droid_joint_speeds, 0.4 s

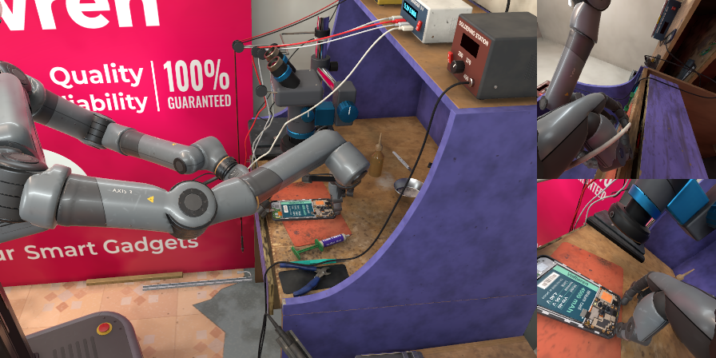R joints 64 31 -34 44 80 -66 -48, 760 -193 121, 6 1 -100, 53 85 4, 17, tips 15 24 123, 26 70 125, 6 44 75, -13 40 66. L joints 37 26 -53 98 51 -25 -37, 592 -132 104, 54 -41 -73, 4 88 -47, 0, tips 16 -36 106, 25 -55 108, 6 -45 63, -14 -43 56. Torso joints 497. Base. Camera 184 -990 887, 35 73 -58, 90 -43 0

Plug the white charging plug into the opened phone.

[0.03, -0.01, 0.01, -0.04, 0.00, 0.00, -0.02, 0.80, 0.002, -0.001, 0.001, 0.000, -0.001, 0.000, 0.000, 0.000, 0.000, 0.000, 0.000, 0.000, -0.03, 0.01, 0.00, 0.03, -0.03, -0.01, 0.02, 1.00, 0.000, 0.000, 0.000, 0.000, 0.000, 0.000, 0.000, 0.000, 0.000, 0.000, 0.000, 0.000, 0.000, 0.000, 0.000, 0.000]
